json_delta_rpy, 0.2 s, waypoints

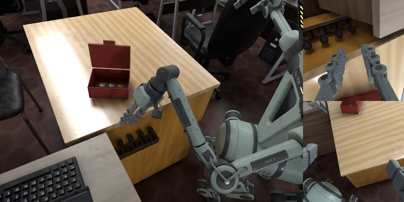R 375 -210 1030, 64 46 -62, 37 -89 -28, 116. L 690 266 755, 43 20 -88, 60 67 45, 29. Camera 539 719 1378, 11 -67 -73, -96 -26 9

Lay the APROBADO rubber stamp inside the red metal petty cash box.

{"right": {"position": {"x": -0.1, "y": 0.0, "z": 0.0}}, "left": {"position": {"x": 0.7, "y": -0.5, "z": 0.6}, "rotation": {"roll": -0.2, "pitch": 0.0, "yaw": 0.9}}}
